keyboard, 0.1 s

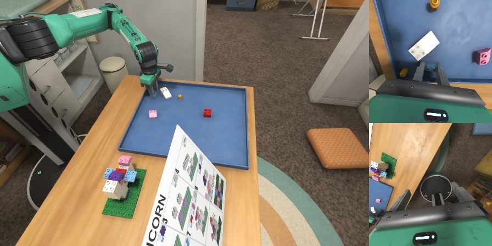R -506 296 137, 0 100 0, -87 0 -49, 110. L -164 595 689, 0 100 1, -33 1 -94, 31. Base. Camera 1398, -2 77 64, 100 3 0

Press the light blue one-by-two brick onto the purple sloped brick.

L> r7 x10
